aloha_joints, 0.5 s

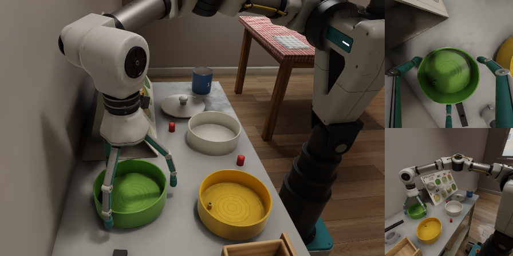R joints 111 -14 -115 48 -60 79 106, 579 237 888, 0 0 -100, -64 77 0, 165, tips 0 -89 200, 77 44 200, -77 44 200. Torso joints 268. Camera 504 636 1336, -9 -81 -58, -100 7 6
[1.931, -0.252, -2.016, 0.835, -1.044, 1.377, 1.857, 0.95, 0.000, -0.089, 0.200, 0.077, 0.044, 0.200, -0.077, 0.044, 0.200, 0.268]

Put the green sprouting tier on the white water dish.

[1.931, -0.252, -2.016, 0.835, -1.044, 1.376, 1.857, 0.75, 0.000, -0.075, 0.201, 0.063, 0.036, 0.202, -0.062, 0.036, 0.201, 0.268]
